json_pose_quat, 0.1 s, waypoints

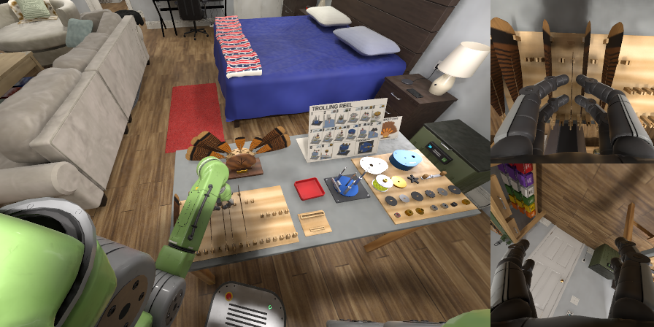R 179 -759 277, 11 -63 -77, 63 64 -44, 126, tips 18 -74 147, 18 74 147, -18 74 147, -18 -74 147. L 412 180 117, 9 4 -99, 38 -92 0, 10, tips 19 13 147, 18 -13 147, -18 -13 147, -18 12 146. Base. Head 12 52. Camera 104 14 803, 60 13 -79, 21 -98 0
{"right": {"position": [0.179, -0.759, 0.277], "rotation": [0.164, 0.300, 0.891, -0.300], "gripper": 0.126, "thumb": [0.018, -0.074, 0.147], "index": [0.018, 0.074, 0.147], "middle": [-0.018, 0.074, 0.147], "ring": [-0.018, -0.074, 0.147]}, "left": {"position": [0.412, 0.180, 0.117], "rotation": [0.009, -0.980, -0.193, -0.050], "gripper": 0.010, "thumb": [0.019, 0.013, 0.147], "index": [0.018, -0.013, 0.147], "middle": [-0.018, -0.013, 0.147], "ring": [-0.018, 0.012, 0.146]}, "base": [0.000, 0.000, 0.000], "head": [0.208, 0.906]}

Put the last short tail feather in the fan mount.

{"right": {"position": [0.180, -0.761, 0.276]}, "left": {"position": [0.413, 0.180, 0.099], "rotation": [0.008, -0.981, -0.188, -0.049], "gripper": 0.002, "thumb": [0.019, 0.011, 0.146], "index": [0.018, -0.010, 0.146], "middle": [-0.018, -0.009, 0.146], "ring": [-0.018, 0.010, 0.145]}, "head": [0.190, 0.905]}
